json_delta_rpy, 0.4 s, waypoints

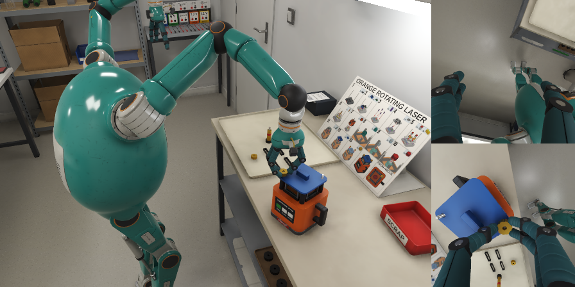R 347 -475 183, 0 0 -100, -89 46 0, 16, tips 0 -17 145, 12 16 146, -12 17 146. L 300 300 391, 0 0 -100, 0 -100 0, 126, tips 0 75 145, 12 -74 147, -12 -74 147. Base. Camera -184 -1015 772, 41 73 -55, 86 -51 -3

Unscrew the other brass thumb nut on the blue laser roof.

{"right": {"position": {"x": 1.0, "y": 1.7, "z": 0.0}, "rotation": {"roll": -0.1, "pitch": 0.0, "yaw": 52.3}, "grip": 0.02, "thumb": {"thumb_x": 0.0, "thumb_y": 9.1, "thumb_z": -4.0}, "index": {"index_x": 0.0, "index_y": -7.1, "index_z": -2.1}, "middle": {"middle_x": 0.0, "middle_y": -6.6, "middle_z": -2.1}}, "left": {"position": {"x": 0.3, "y": -0.2, "z": -0.1}, "rotation": {"roll": 0.1, "pitch": -0.1, "yaw": 0.0}}}
